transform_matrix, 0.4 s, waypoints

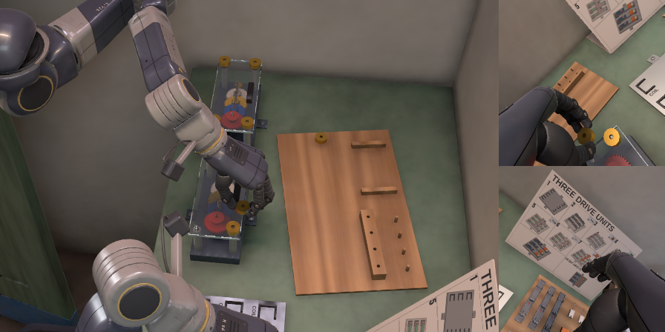R 491 -240 305, 0 0 -100, 100 0 0, 96, tips 15 -12 123, 21 106 124, 4 106 125, -13 107 122, -28 104 102. L 455 136 129, 0 0 -100, -99 16 0, 17, tips 15 -30 124, 24 -62 126, 6 -63 125, -10 -43 56, -22 -42 51. Base. Camera 523 -634 1166, -5 64 -77, 100 9 1
right matrix: 0.000 1.000 -0.002 0.491 1.000 0.000 0.001 -0.240 0.001 -0.002 -1.000 0.305; gripper: 0.096; thumb: 0.015 -0.012 0.123; index: 0.021 0.106 0.124; middle: 0.004 0.106 0.125; ring: -0.013 0.107 0.122; little: -0.028 0.104 0.102
left matrix: -0.159 -0.987 0.005 0.455 -0.987 0.159 -0.002 0.136 0.001 -0.005 -1.000 0.129; gripper: 0.017; thumb: 0.015 -0.030 0.124; index: 0.024 -0.062 0.126; middle: 0.006 -0.063 0.125; ring: -0.010 -0.043 0.056; little: -0.022 -0.042 0.051
base: 0.000 0.000 0.000

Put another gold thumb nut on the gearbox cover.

right matrix: 0.001 1.000 0.000 0.491 1.000 -0.001 0.001 -0.240 0.001 0.000 -1.000 0.305
left matrix: 0.135 -0.991 -0.007 0.406 -0.991 -0.135 -0.005 0.125 0.004 0.007 -1.000 0.143; gripper: 0.003; thumb: 0.017 -0.038 0.122; index: 0.023 -0.058 0.124; middle: 0.006 -0.060 0.124; ring: -0.010 -0.042 0.056
